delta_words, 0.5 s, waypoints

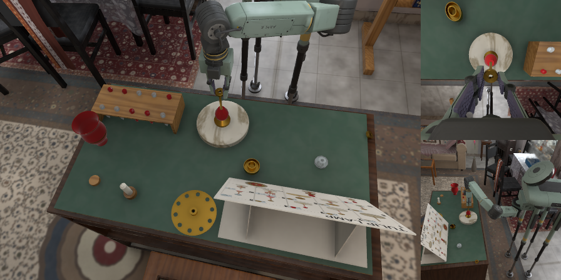R -34 700 555, 0 100 0, -98 0 20, 28. Base. Camera 920, -8 88 48, 100 9 0

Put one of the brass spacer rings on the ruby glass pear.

R down 11 close 8
